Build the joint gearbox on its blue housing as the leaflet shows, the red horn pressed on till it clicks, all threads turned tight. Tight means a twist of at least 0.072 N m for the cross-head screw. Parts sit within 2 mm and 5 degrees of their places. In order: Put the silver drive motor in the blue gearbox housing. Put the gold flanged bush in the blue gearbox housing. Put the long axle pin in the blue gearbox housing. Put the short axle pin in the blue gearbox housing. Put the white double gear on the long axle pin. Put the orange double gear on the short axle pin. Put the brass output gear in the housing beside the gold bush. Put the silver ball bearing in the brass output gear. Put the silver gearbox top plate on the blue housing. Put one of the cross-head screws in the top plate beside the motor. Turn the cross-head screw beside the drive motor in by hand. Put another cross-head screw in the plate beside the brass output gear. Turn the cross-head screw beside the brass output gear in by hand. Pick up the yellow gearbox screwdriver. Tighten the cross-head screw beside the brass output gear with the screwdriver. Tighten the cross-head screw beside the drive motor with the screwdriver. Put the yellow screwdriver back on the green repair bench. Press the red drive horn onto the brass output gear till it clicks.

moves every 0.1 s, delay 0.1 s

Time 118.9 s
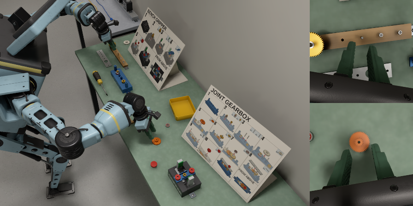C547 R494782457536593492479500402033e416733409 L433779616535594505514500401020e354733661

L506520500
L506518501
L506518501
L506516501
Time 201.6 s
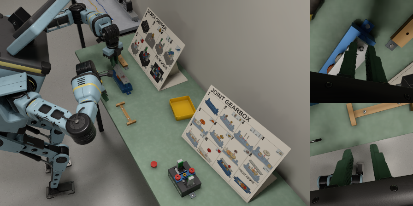C547 R434771506526596513545500411028e426727422 L437777577500600500560500580015e386730633

Re500498499 L489490506497462497500
L488495507497458497500
L489497508497458498500
L489498508497457498500
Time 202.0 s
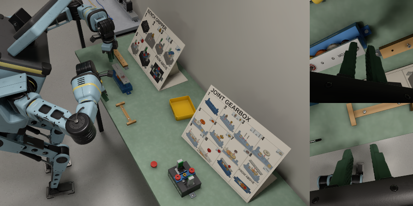C547 R434771506527596513545500411028e426727422 L433772580504600498514501599015e381727639

L488500508497457498500e487498514
L488500507497458497500e487497513
L489500508496457497500e487499513
L489500508495457498500e487502513
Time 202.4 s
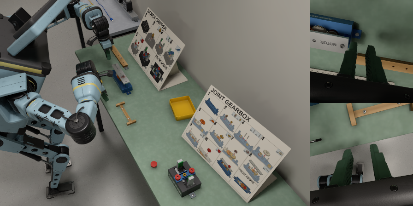C547 R434771506526596513545500411028e426726422 L428771583510600498452507588015e376726644

L488500508494457499500e487501512
L488499507494458498500
L488500508494458498500
L488500508493458498500
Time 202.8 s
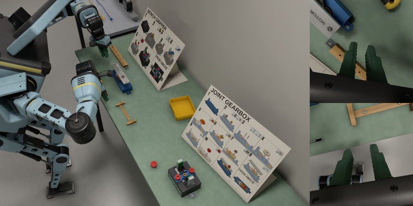C547 R434771506527595513545500411028e426726422 L423771586514599497410514542015e370727650

L488500508493458498500
L488500508492458498500e485500511
L489499508492458498500e485499511
L489499508492457498500e486500510
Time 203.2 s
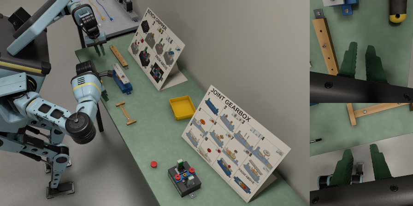C547 R434771506526596513545500411028e426726422 L418771590519598497404518480015e364728654

L488500508492458497500e487502508
L488500508491458497500e486502508
L488500508491458497500e487501507
L488500508491458497500
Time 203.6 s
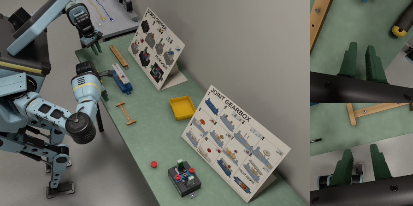C547 R434771506527596513545500411028e426726422 L413771593525597499436515425015e358728658

L488500509491458497500
L488500509491458497500
L489500508491462497500
L493500505494476498500
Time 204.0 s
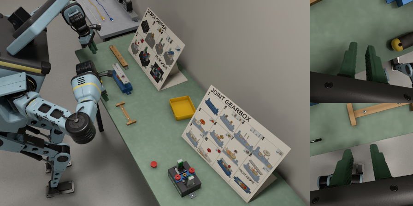C547 R434771506526596513545500411028e426726422 L407771597529596503492505400015e353729661

hold
hold
hold
B501498504
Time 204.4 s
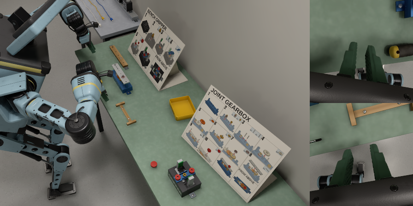C547 R434771506526596513545500411028e426726422 L406771598530595504514500401015e351730662

B503494515
B506488530
B509482545
B512478557
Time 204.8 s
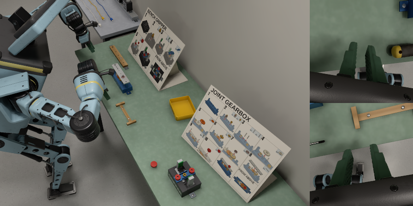C547 R436771509526595514549500413028e432726425 L404771600530595505518500402015e347730661

B514475566
B515473570
B515473570
B514474566
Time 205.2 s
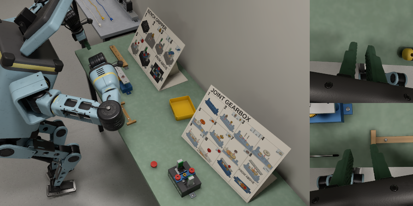C547 R445771523523596519564500423028e456726440 L396771607528595511536500407015e329730656

B512477558
B509482547
B507488533
B504493517
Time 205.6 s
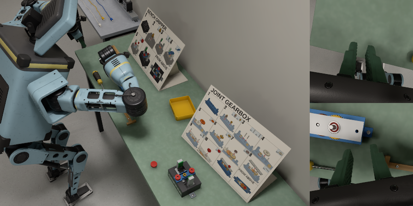C547 R451771538519596523577500436028e477726458 L389771611526595515552500414015e313730648

hold
hold
hold
hold
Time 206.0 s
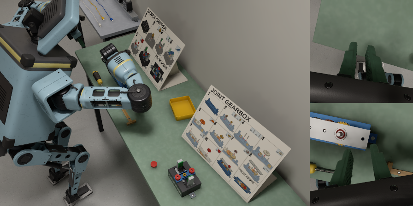C547 R452771540518596523579500438028e480726461 L387771612525595516554500416015e311730647

hold
hold
hold
R498491511498492500496
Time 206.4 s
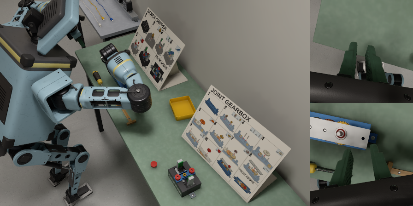C547 R452771540518596523579500438028e480726461 L387771612525595516554500416015e310730647

R496485524496482499500
R494490539495470499500
R493499550493462499500
R492505554492459498500e495498555
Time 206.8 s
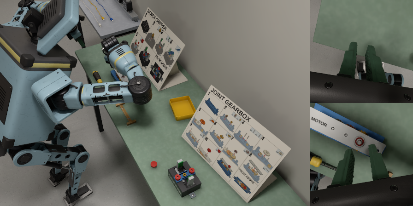C547 R450767553512597522594496467024e480724471 L387771612525595516554500416015e311730647

R492508554492458498500
R492508554493457498500
R492509553493457498500
R493508553493458498500
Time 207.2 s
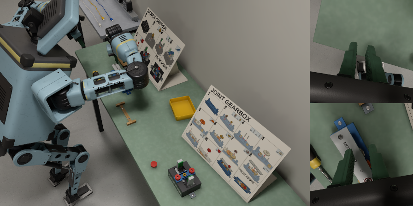C547 R446770576503599516595493530024e477724495 L387771612525595516554500416015e311730647

R494508553492458498500
R494509552492459498500
R494511548493462498500
R495514538495470498500
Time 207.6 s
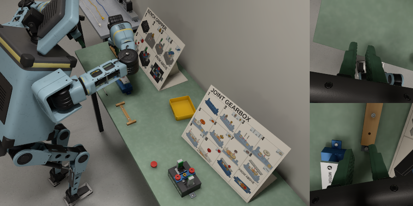C547 R443774598499600504560497580024e465725519 L387771612525595516554500416015e311730647

R498516526497479499500
R500511513499489499500
hold
hold
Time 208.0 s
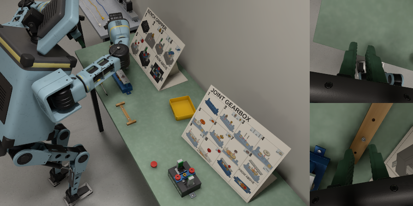C547 R442779608500600500537500593024e453728532 L387771612525595516554500416015e311730647

R500500500500500500500
hold
hold
R500510502
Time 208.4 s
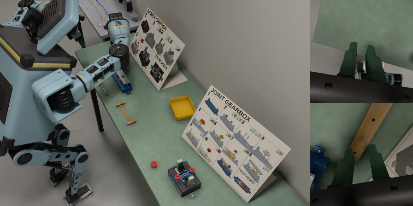C547 R442779608500600500537500593024e453727532 L387771612525595516554500416015e311730647

R500520503
R500523503
R501519502
R500517501
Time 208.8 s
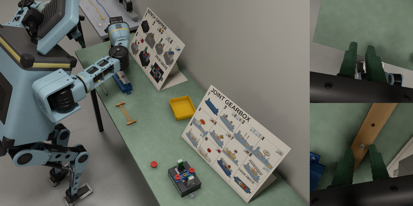C547 R442786609500600500537500593024e452731533 L387771612525595516554500416015e310730647

R500514500
R500509500
hold
hold
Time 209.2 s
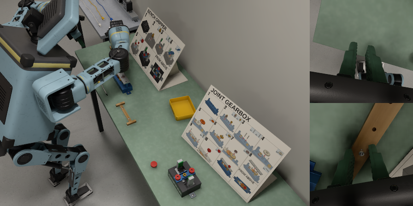C547 R442791609500600500538500593024e452734533 L387771612525595516554500416015e310730647

R500499500500500500475
hold
R500500500
hold
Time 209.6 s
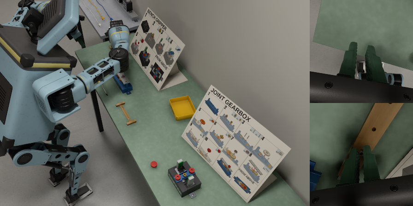C547 R442791609500600500538500593008e452734533 L387771612525595516554500416015e311730647

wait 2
R500494500
R500486500
R501477499500499500500
R502471495500496500500
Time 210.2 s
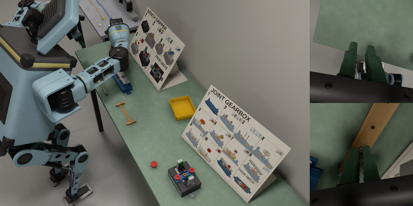C547 R442787609500600500537500593008e452733533 L387771612525595516554500416015e311730647

R507465484500485500500
R512465471500474500500
R516475461500465501500
R518487456499460501500
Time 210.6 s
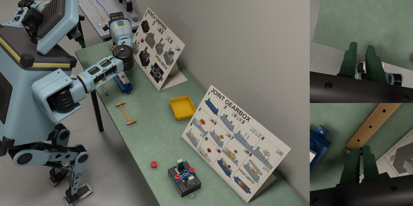C547 R446773600501600501510499599008e458725526 L387771612526595516554500416015e310730647

R519495454499458501500
R518497453499458501500
R516498451499458501500
R515498450499457500500e520500451
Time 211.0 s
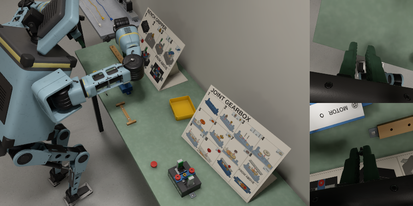C547 R454770581500600502451498587008e471725508 L387771612526595516554500416015e310730647

R512498448499458500500e517500449
R507498446499460501500e513501450
R500500446499463501500
R496501449500467501500
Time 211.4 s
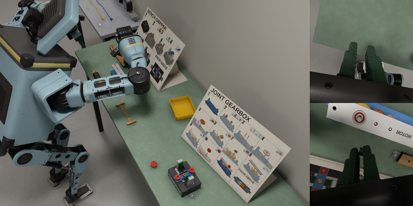C547 R458769558500600502410499544008e479725487 L387771612526595516554500416015e310730647

R494507460500476500500
R495511473499485500500
R497509487499492501500
hold
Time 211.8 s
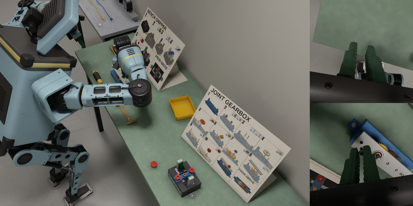C547 R456772543500600502401499514008e480728470 L387771612525595516554500416015e310730646

hold
R500500500
hold
R500502500
R500504501
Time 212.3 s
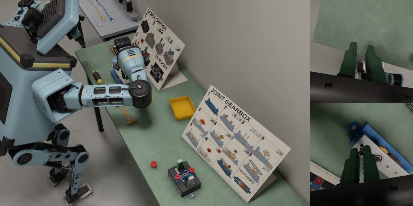C547 R456772543499600502401499513008e480728469 L387771612525595516554500416015e310730647

R500505501
R500504500
R500504500
R500504500
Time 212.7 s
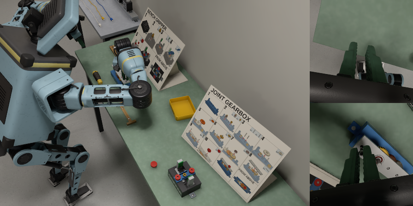C547 R456774543499600502401499513008e480729469 L387771612525595516554500416015e310730647

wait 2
R500501500
R500500500
hold
R500500499
R500501499
hold
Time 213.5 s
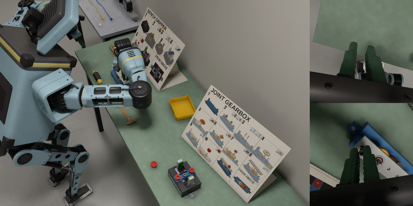C547 R456774543499600502401499513008e480729469 L387771612525595516554500416015e310730647

R500501500
R500501500
R500501500
hold
